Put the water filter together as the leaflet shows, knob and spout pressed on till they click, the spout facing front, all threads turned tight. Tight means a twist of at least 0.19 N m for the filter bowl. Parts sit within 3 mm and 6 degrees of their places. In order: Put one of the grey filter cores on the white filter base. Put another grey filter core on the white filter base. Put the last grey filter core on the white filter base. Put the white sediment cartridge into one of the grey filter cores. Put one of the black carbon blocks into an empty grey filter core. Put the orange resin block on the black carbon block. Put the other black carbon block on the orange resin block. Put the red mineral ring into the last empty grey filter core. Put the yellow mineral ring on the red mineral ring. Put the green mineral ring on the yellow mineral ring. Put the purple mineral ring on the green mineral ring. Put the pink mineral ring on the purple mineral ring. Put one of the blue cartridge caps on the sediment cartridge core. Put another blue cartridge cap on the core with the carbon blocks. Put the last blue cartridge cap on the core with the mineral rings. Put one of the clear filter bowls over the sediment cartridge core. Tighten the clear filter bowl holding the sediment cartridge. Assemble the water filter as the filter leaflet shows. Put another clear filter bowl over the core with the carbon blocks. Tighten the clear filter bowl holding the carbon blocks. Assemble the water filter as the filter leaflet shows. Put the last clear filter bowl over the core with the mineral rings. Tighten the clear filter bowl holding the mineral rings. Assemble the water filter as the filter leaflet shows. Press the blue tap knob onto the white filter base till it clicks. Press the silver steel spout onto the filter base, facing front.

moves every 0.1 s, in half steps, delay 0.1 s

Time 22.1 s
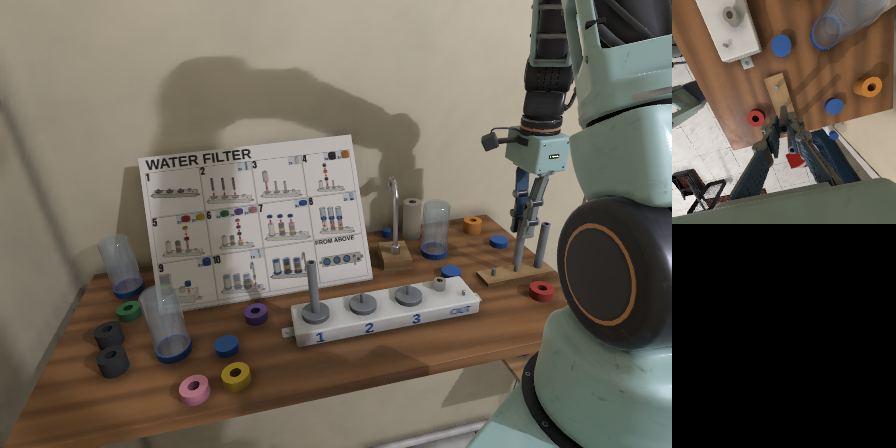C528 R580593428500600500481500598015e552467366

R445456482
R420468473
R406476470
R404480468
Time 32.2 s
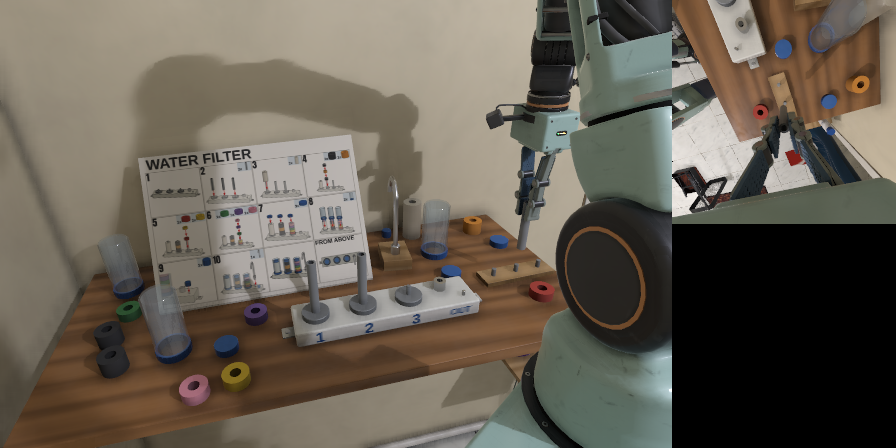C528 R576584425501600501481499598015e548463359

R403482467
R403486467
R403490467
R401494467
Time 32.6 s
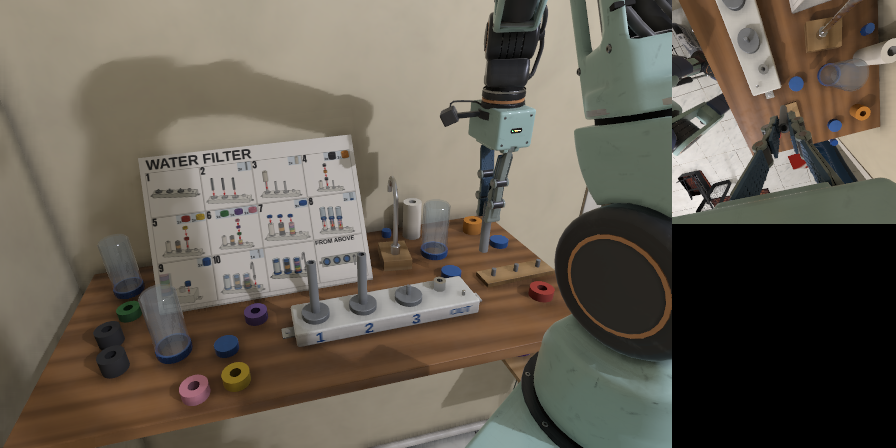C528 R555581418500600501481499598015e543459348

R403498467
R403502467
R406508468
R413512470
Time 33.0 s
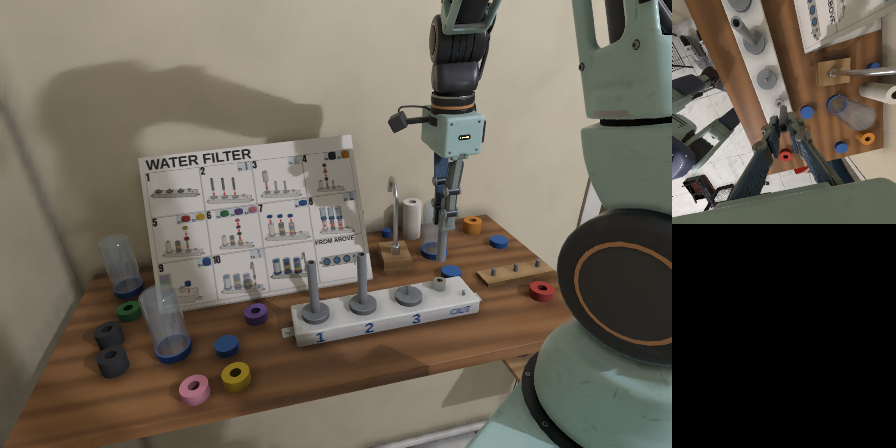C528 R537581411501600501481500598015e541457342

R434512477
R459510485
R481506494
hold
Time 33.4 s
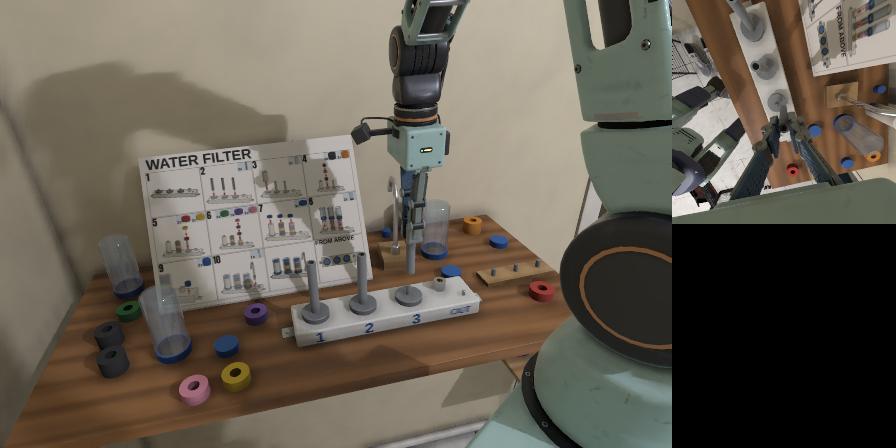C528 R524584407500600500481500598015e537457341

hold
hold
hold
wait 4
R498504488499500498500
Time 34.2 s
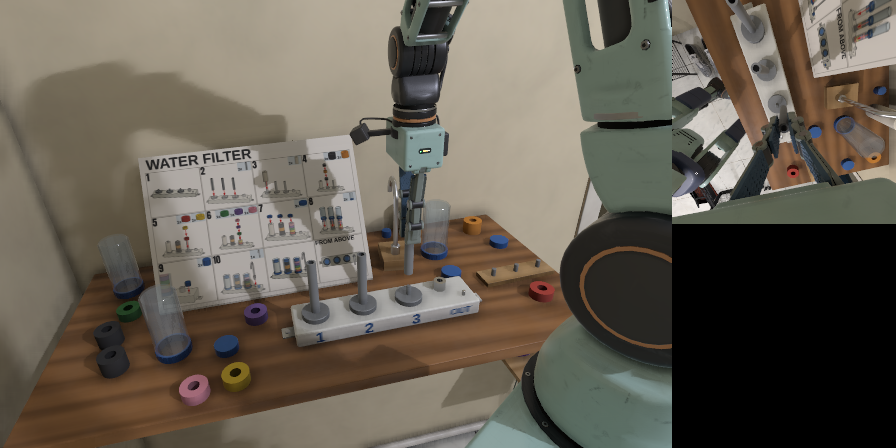C528 R524584407500600500481500598015e537457341

R494508477500500494500
R494510479
R496512489
R499514496
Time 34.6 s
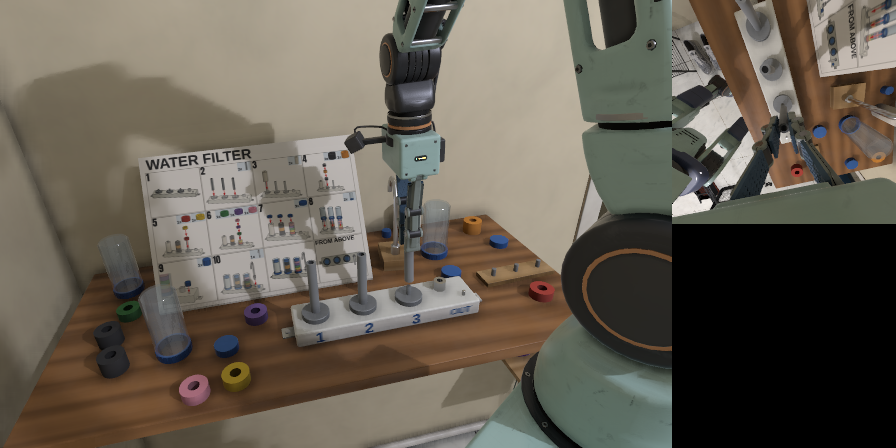C528 R523585403503600500481500598015e536457339

R499516498e485506505
R500516500e486506507
R500516500
R502520499
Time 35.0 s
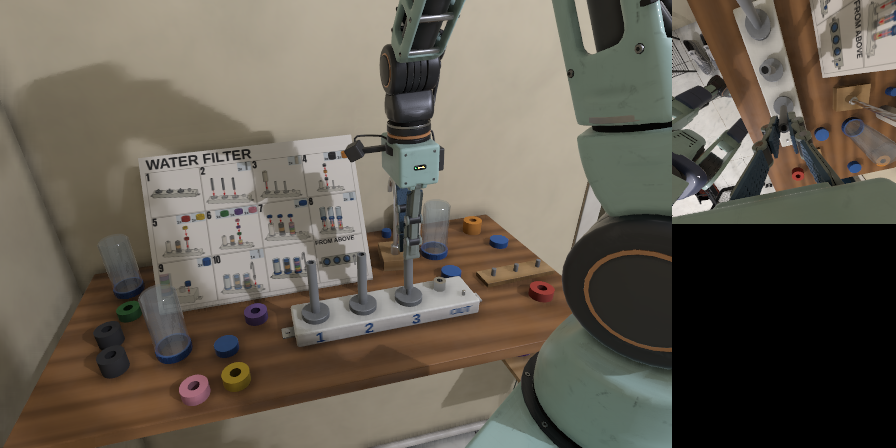C528 R523589403503600500481500598015e534458341

R500524500
R500516500
R500506500
hold
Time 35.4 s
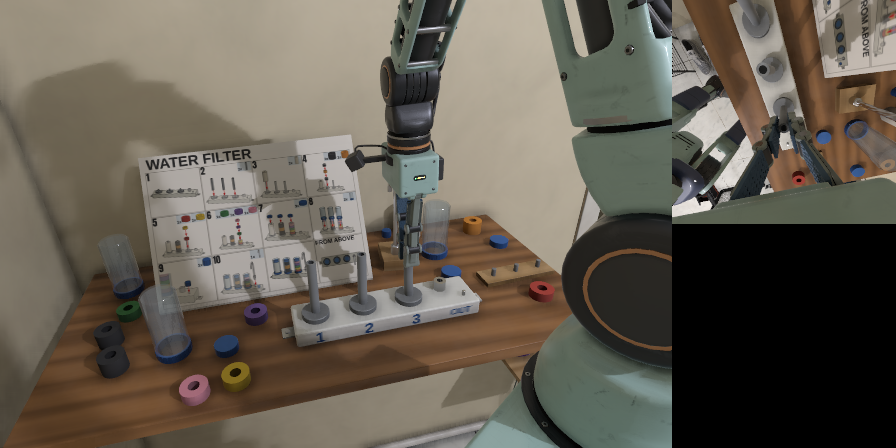C528 R523592403503600500481500598015e533459343

hold
R500504500499500498540
R500504500499500498540
R501502502500500500540
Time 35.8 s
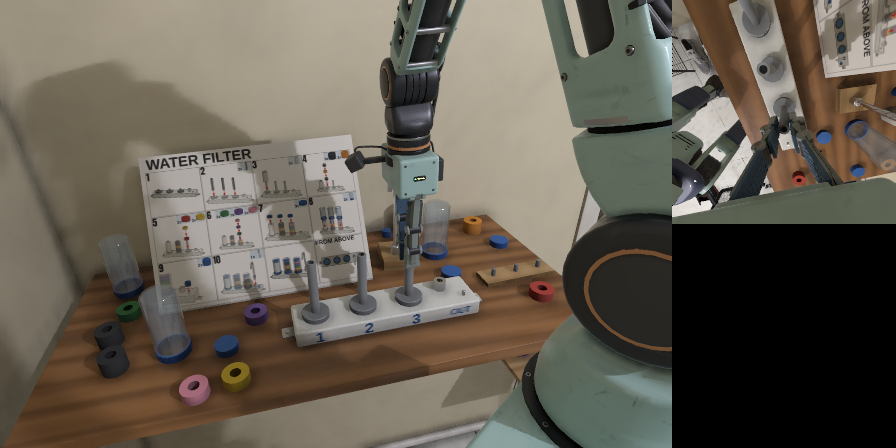C528 R523593403503600500481501598028e532459343

R501498502500500500534
hold
hold
hold
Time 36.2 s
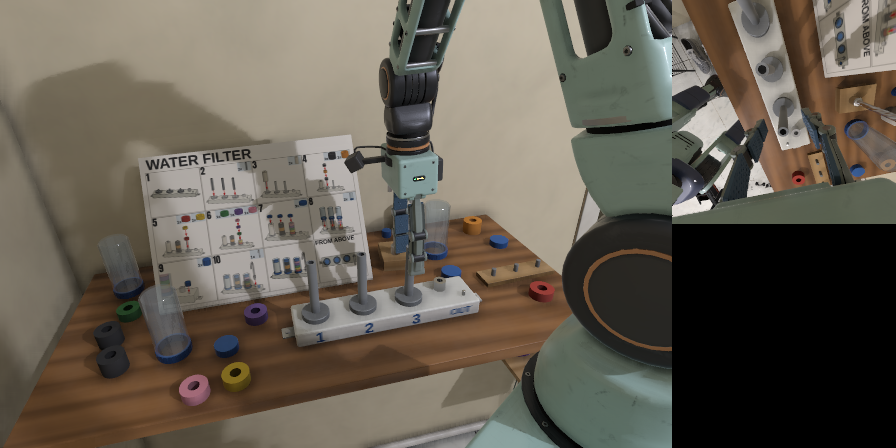C528 R523593403503600500481501598062e532459343

hold
hold
hold
hold
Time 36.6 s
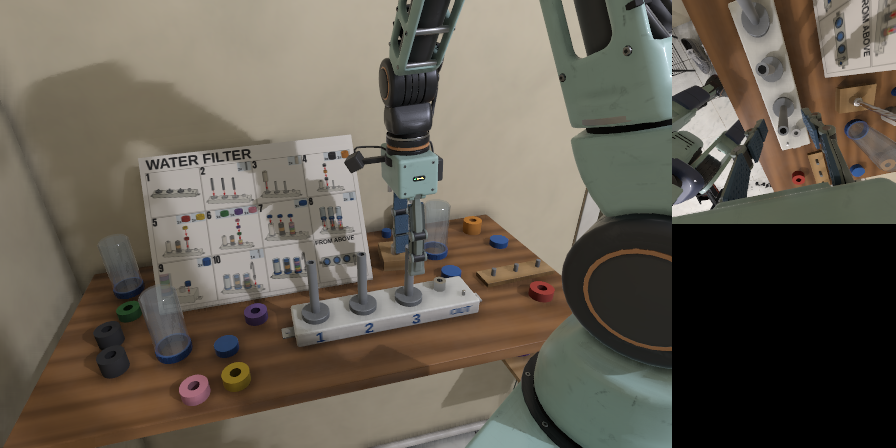C528 R523593403503600500481501598062e532459343

R500496500
R500476500
R506452506501502502500
R522436526500512506500
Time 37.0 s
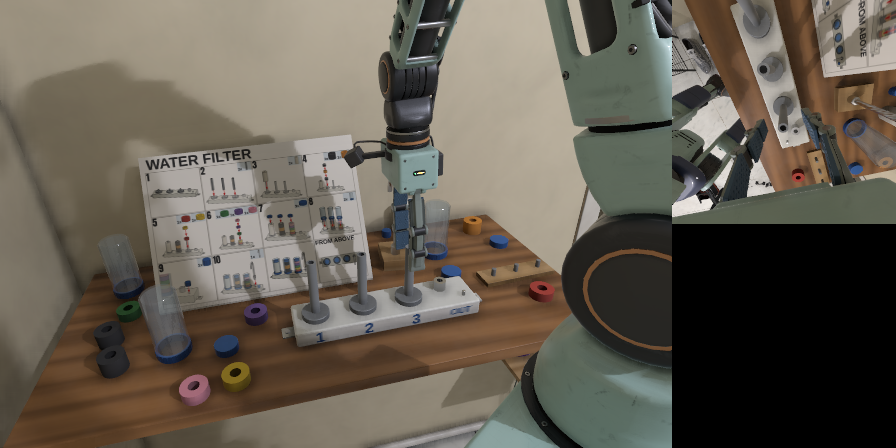C528 R523587404503600500481500598062e535458340

R541436549499522509500
R549456572498530511500
R549480582498534513500
R544498586500536513500
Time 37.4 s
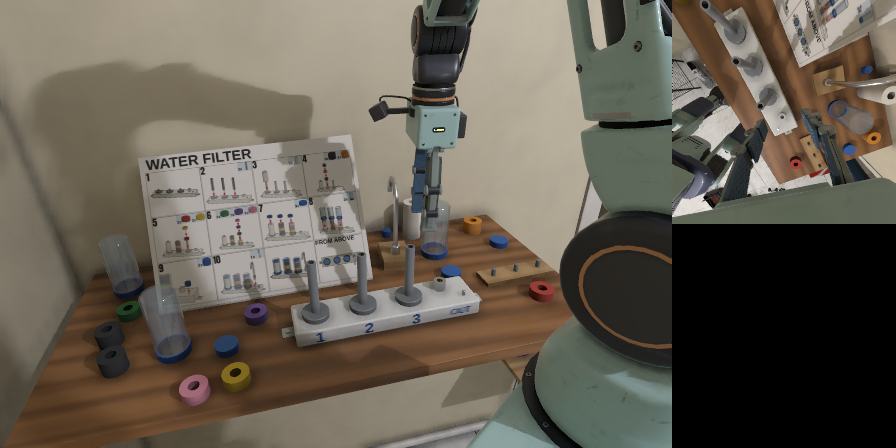C528 R533577418494600499502501600062e538458345

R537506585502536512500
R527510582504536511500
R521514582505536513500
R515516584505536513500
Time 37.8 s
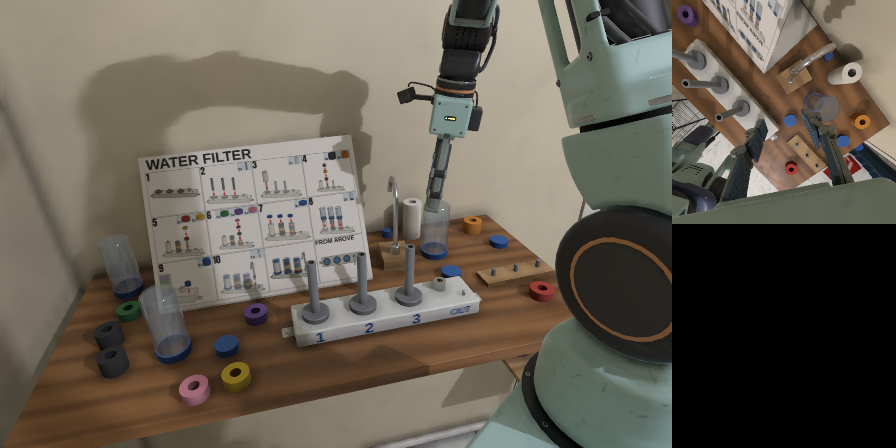C528 R539579434487599503526501597062e538463356

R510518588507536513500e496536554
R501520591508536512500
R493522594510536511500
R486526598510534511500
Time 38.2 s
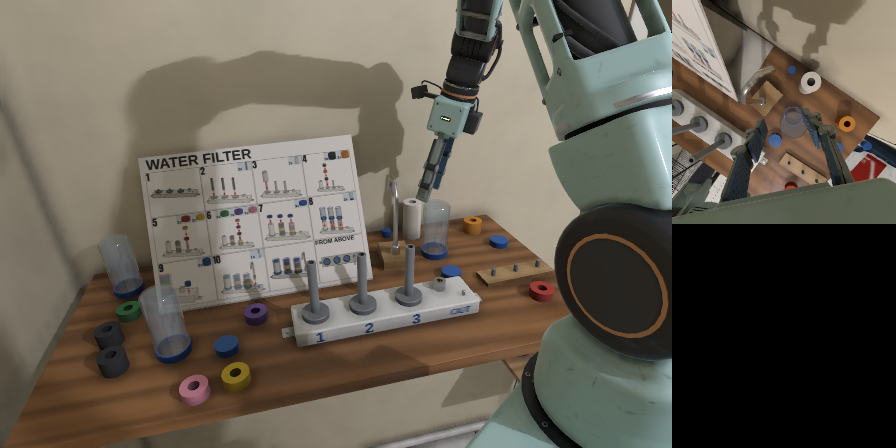C528 R540583453479597511551501586062e538472369

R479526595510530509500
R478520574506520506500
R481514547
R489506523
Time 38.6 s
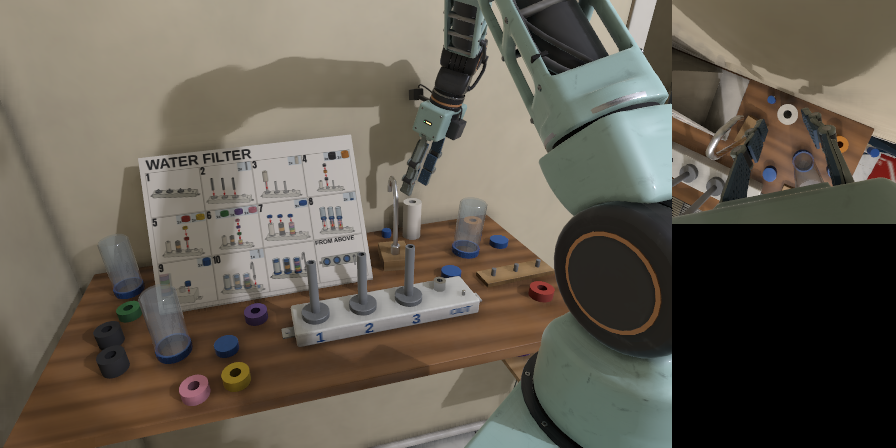C528 R536588472476595519565501576062e537483381

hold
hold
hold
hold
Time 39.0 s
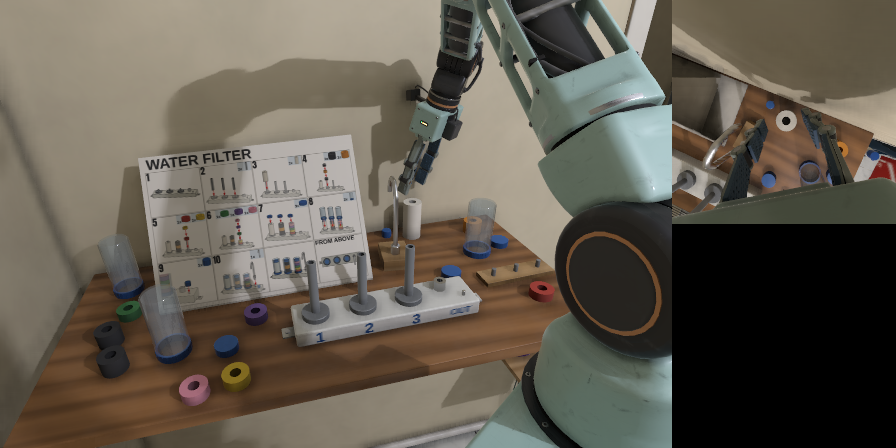C528 R536588472476595520565501576062e537483381

hold
hold
R500524500500502500500
R501550502
R501564502
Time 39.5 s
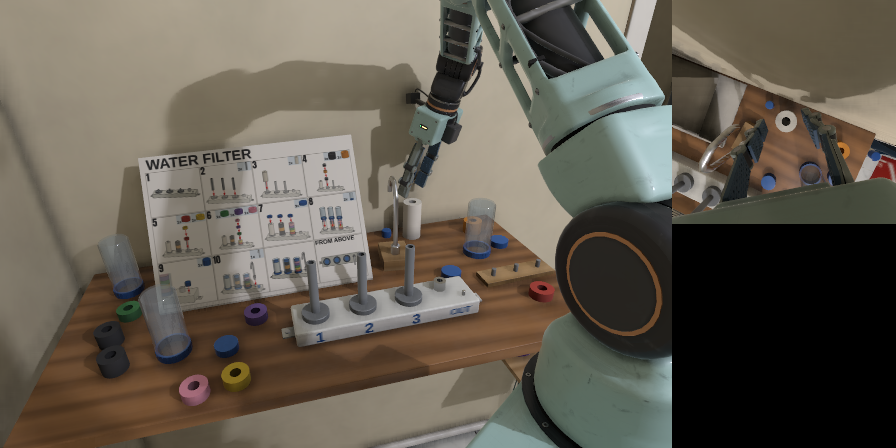C528 R536592472477595520566500575062e537484381

R500562500502500499500e494526519
R500548500
R499530498
R500514500
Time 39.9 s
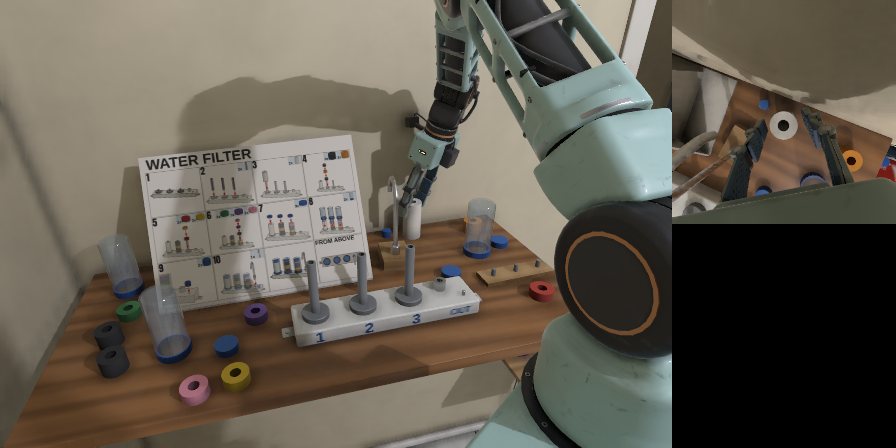C528 R536604473477595521566500575062e536490386

hold
R500500500
hold
R500500500500500500472
hold
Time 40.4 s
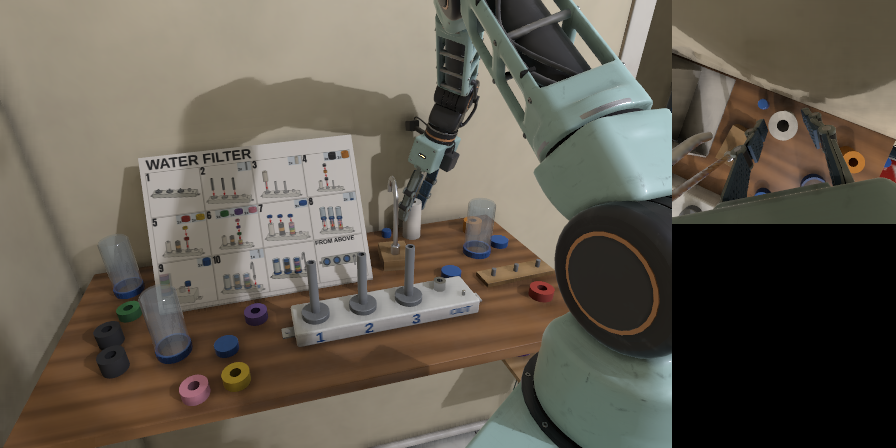C528 R536605472477595521566500575062e536490386

hold
hold
hold
hold
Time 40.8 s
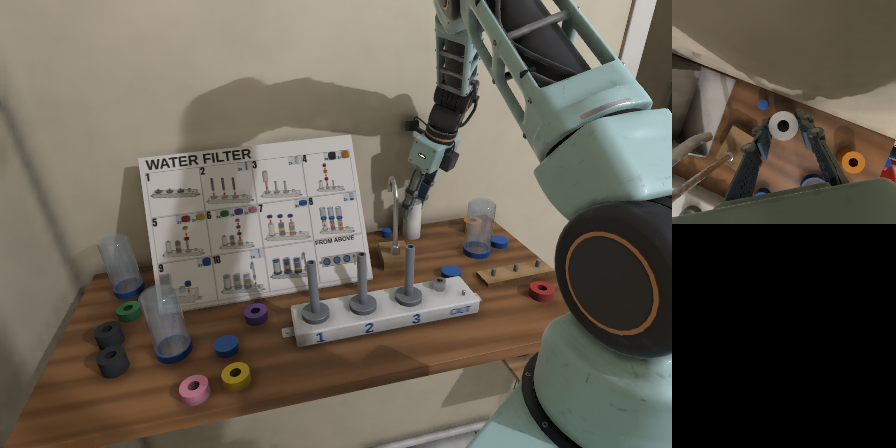C528 R536605472477595521566500575041e536490386

hold
R500500500500500500490
hold
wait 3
R502480493
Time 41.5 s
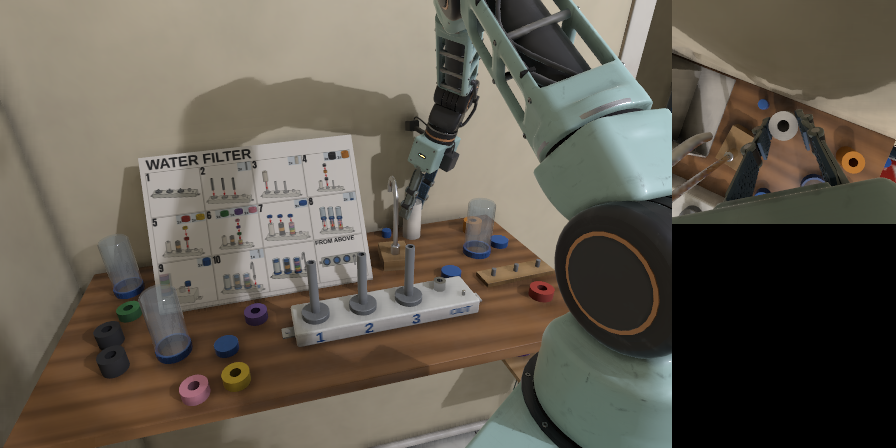C528 R536605472477595521566500575041e536490386

R504460482
R508448450500496500500
R508448423498490501500
R506448409498484501500
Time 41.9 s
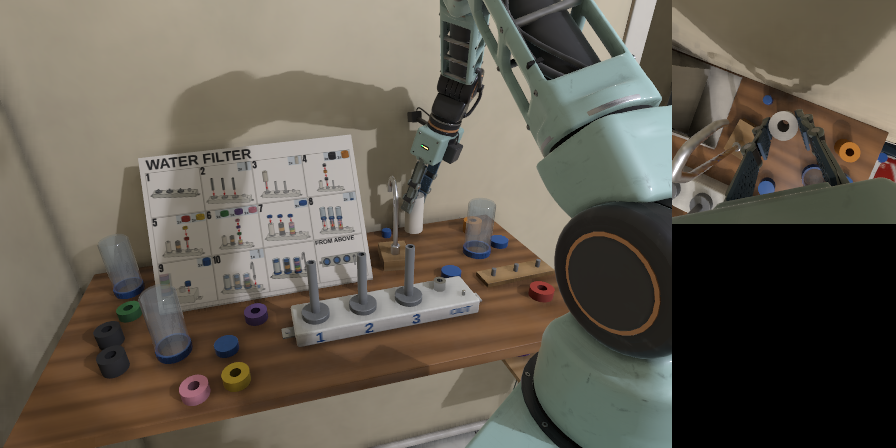C528 R537596465476595521565499576041e538479377

R501448406497480499500
R492450405497476499500
R484450408498474501500
R475450407498472501500
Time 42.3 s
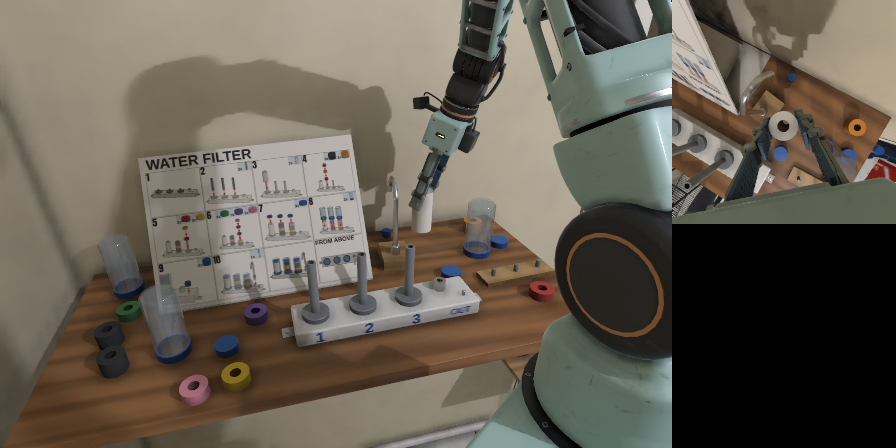C528 R536585445474595517552499585041e541466361

R470452409497472499500
R459454415497472499500
R449454416497470499500
R439458420498470501500
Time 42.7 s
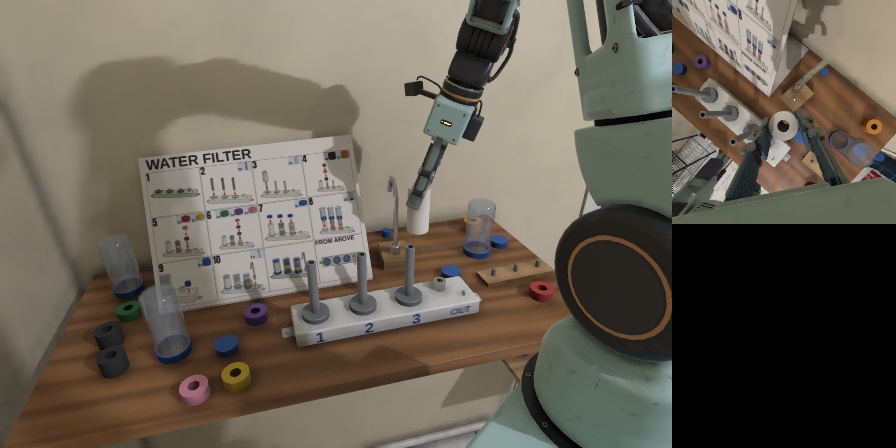C528 R529575426471595512534499594041e545457343

R431462427498472501500
R422468436498472501500
R411474442498472501500
R407482453498476501500
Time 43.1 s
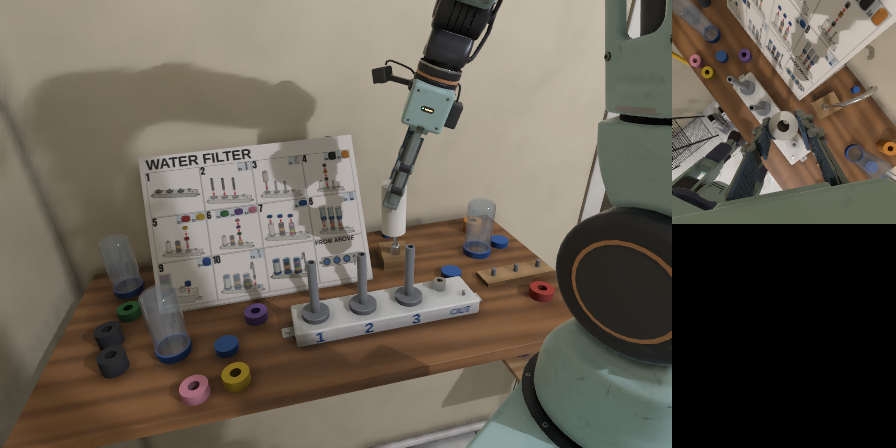C528 R513567410470595505513499599041e546454332

R402488463498478501500
R401496474498480501500
R406504480498482501500
R428506489501490502500
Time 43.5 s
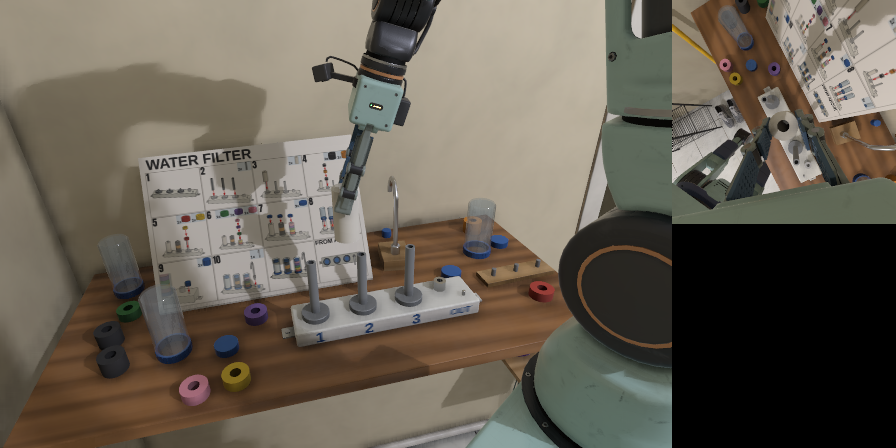C528 R495565403470595500498500600041e543454333

R454504495
R480502497
R494500500
hold
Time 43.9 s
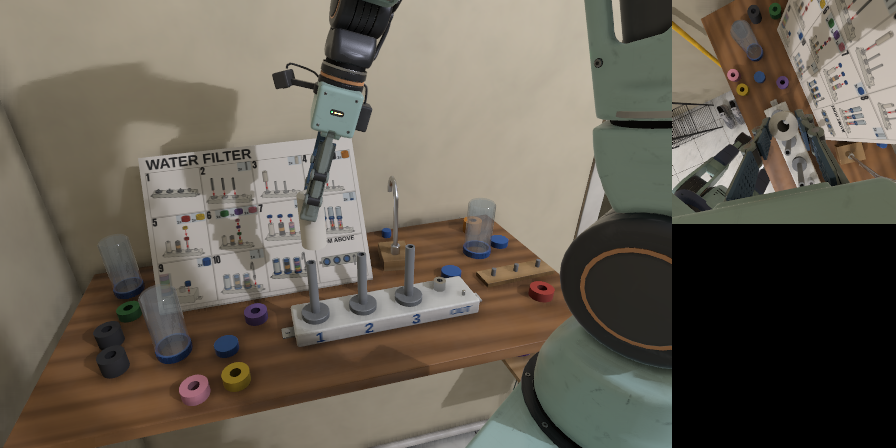C528 R483566402470595499494500600041e539455335

hold
hold
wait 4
R498502484
R497504467
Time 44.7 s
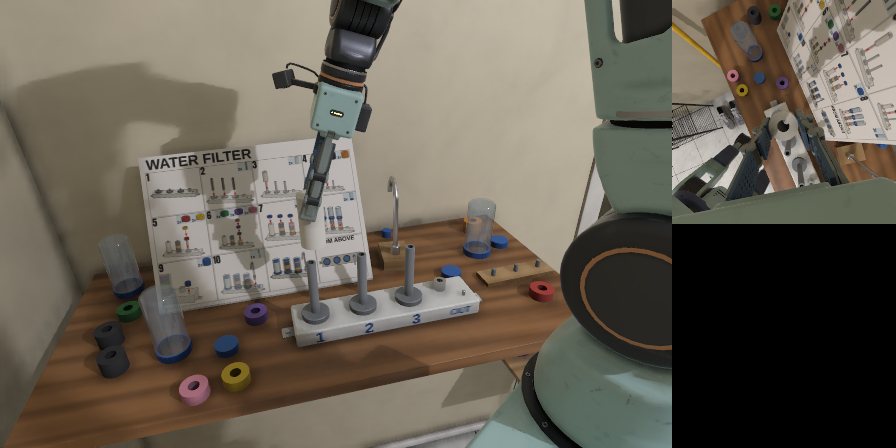C528 R483566401469595498494500600041e540455334

R495506463
R496508470
R498508482
R500508489
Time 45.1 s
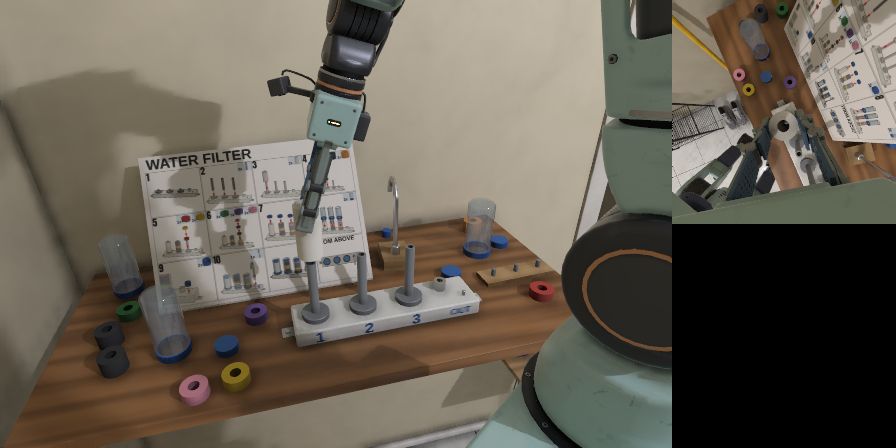C528 R482568394469595499494499600041e542454331

R499510496
R500514500
R500514500
R500512500
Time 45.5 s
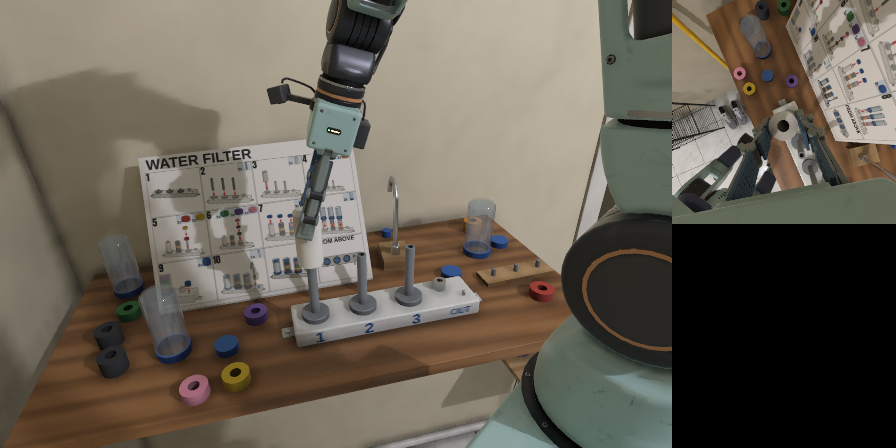C528 R482570394469595499494500600041e541454332

R500508500
hold
hold
hold
R500518500
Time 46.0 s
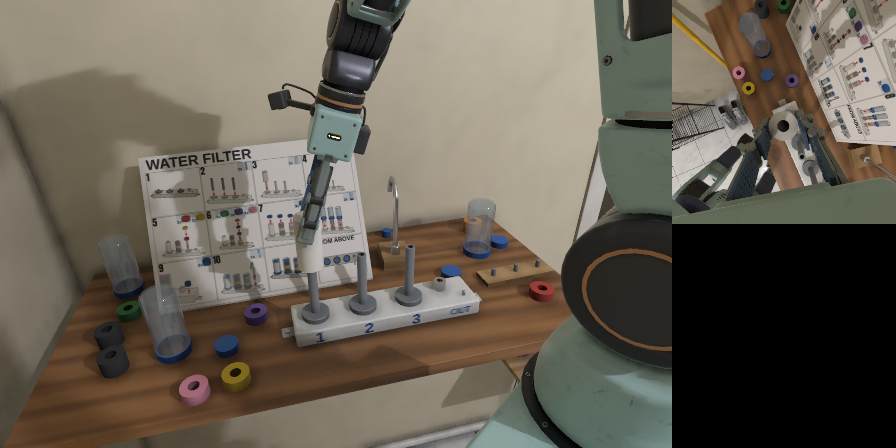C528 R482571394469595499494500600041e540455332

R500540500
R500562500e468512529
R500574500e462516537
R500576500e465520540
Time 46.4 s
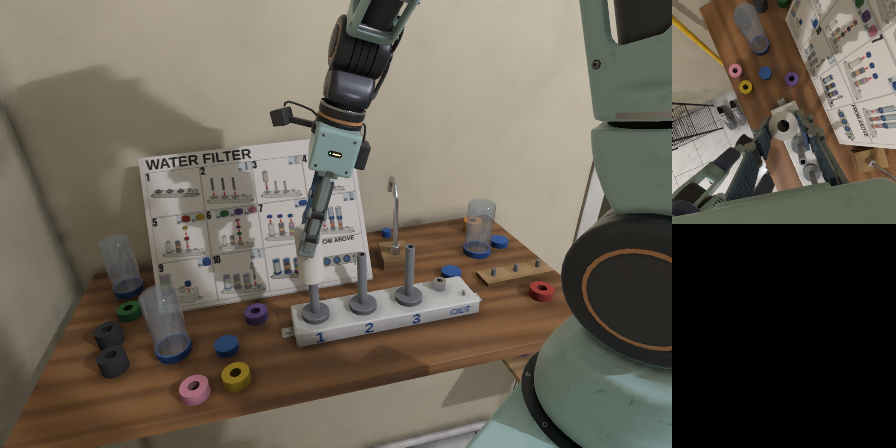C528 R482579394469595498494500600041e536456336

R501566502
R501546497
R502526499
R500510500
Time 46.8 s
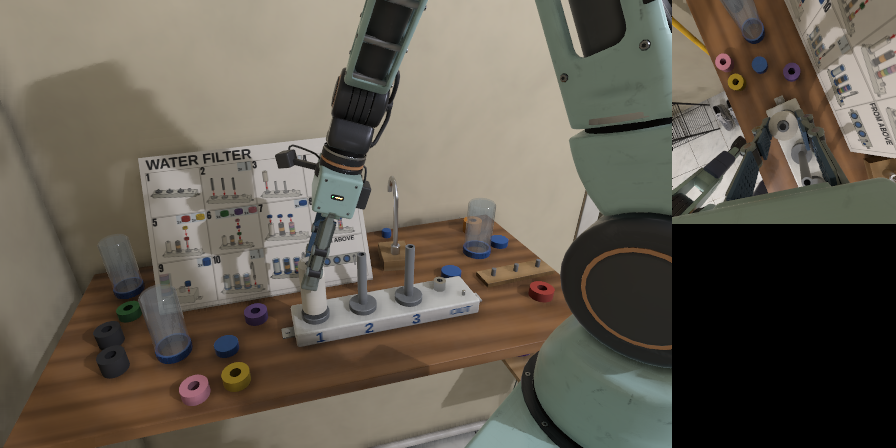C528 R482594394469595498494500600041e530460345

hold
hold
R500502500500500500521
hold
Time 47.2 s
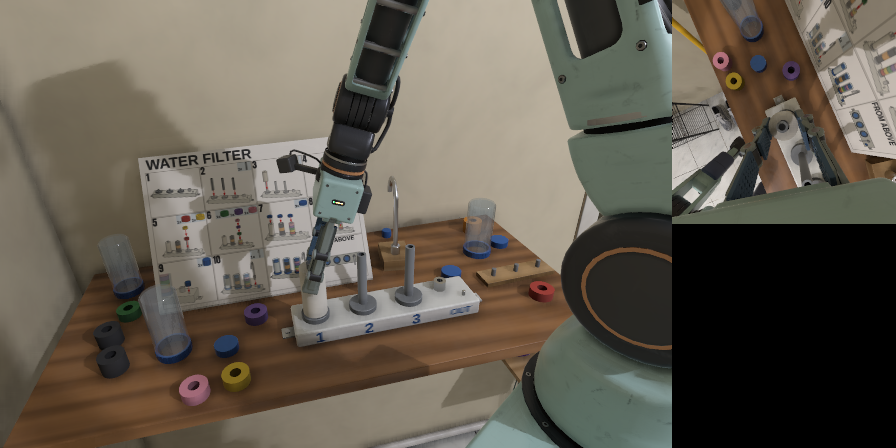C528 R482595394469595499494500600042e530460345

hold
hold
hold
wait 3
R498478501
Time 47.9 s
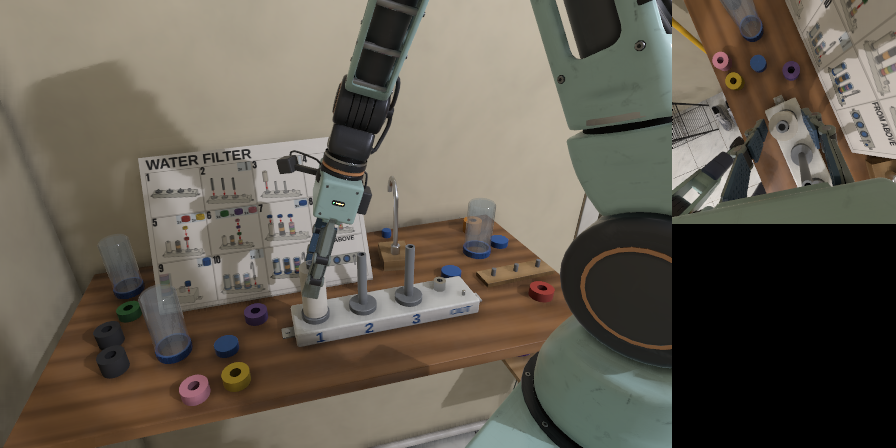C528 R482595394469595499494500600062e530461345

R494454500
R477432502499500498500
R457424505499500496500
R432434505500502494500
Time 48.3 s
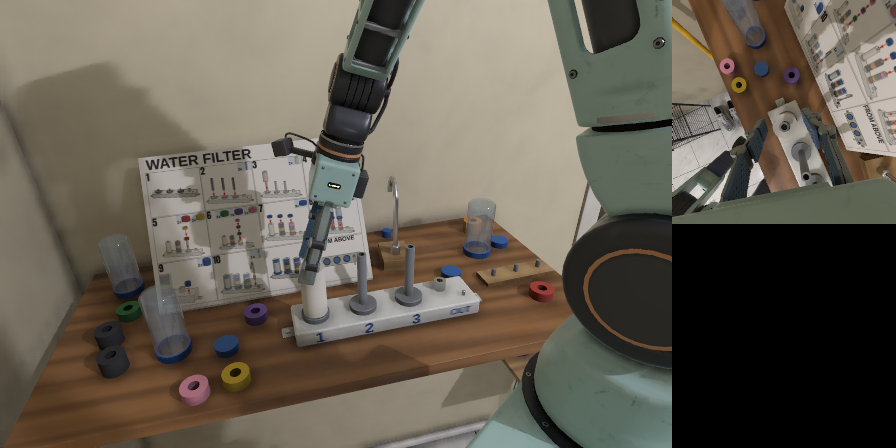C528 R479584394470595498494500600062e532458338

R413452506501504491500
R401474501500504489500
R396488499500504489500
R394498495501504491500
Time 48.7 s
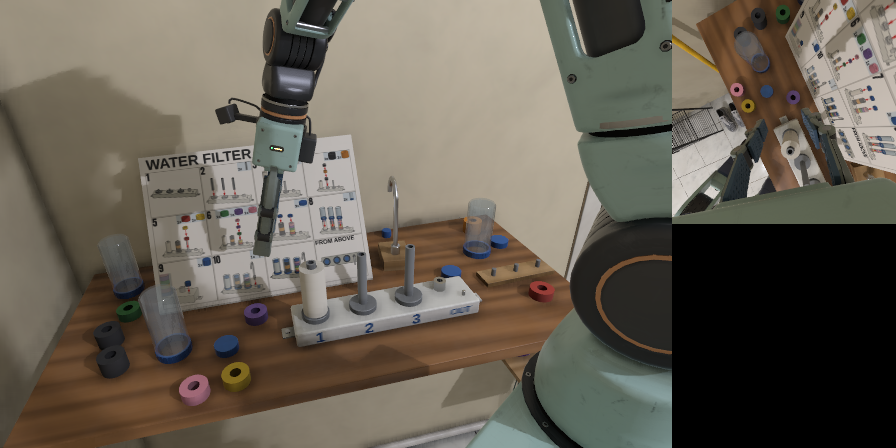C528 R460575395477597499497500600062e522461338

R395506493499504492500
R399512489499504492500
R400518487501504491500
R400522481500504489500e416558498
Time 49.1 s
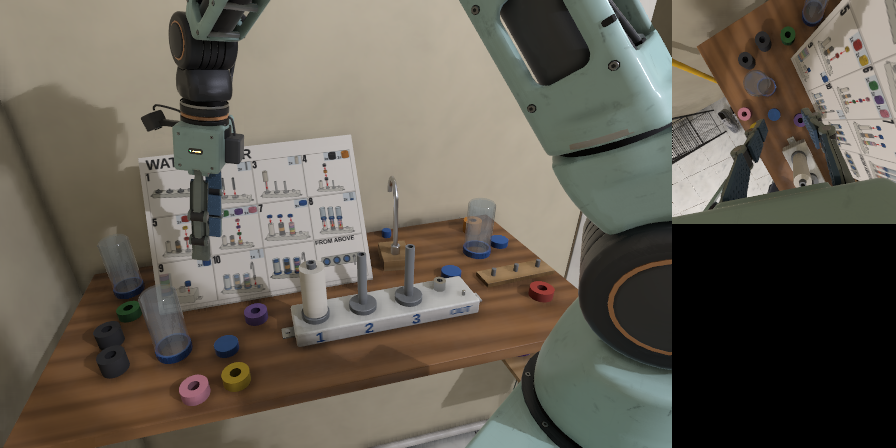C528 R437576393485599499500501600062e505471341

R403528477500506489500e418566495
R406536474501504491500e423572498
R410542468501504491500
R417548464500504494500
